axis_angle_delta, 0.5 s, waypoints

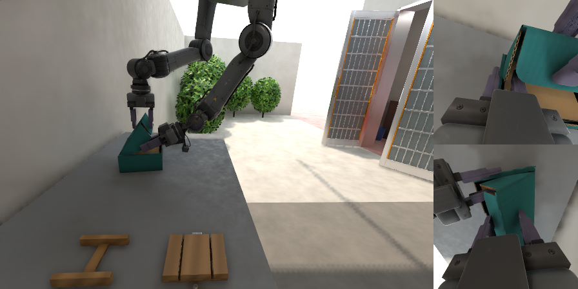R 373 8 166, 2 0 -100, 100 -8 2, 51. L 370 72 100, 91 -6 -41, -6 -100 1, 26. Base. Camera 360 835 362, -32 -89 -32, -94 33 5

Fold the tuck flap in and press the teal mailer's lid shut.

right position: 0.0 -0.2 -0.2; rotation: -0.59 -0.47 -0.66 0.3; gripper: 5.0
left position: -4.0 0.4 1.9; rotation: 0.05 -0.19 0.98 0.1
